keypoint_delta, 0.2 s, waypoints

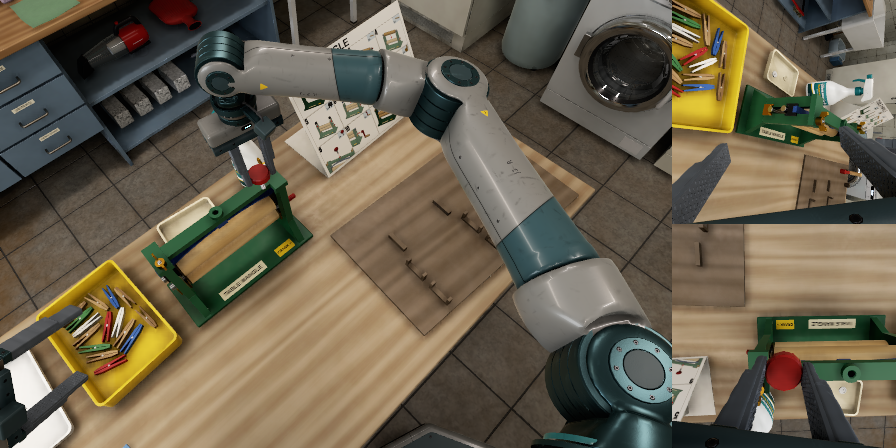R -177 675 495, 1 100 0, -84 0 -54, 41. L -456 695 166, 25 62 74, 20 -79 59, 128. Base. Camera 994, -3 87 49, 100 4 0

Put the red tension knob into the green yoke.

R434499471464499479534499519 L500500500 B500500500
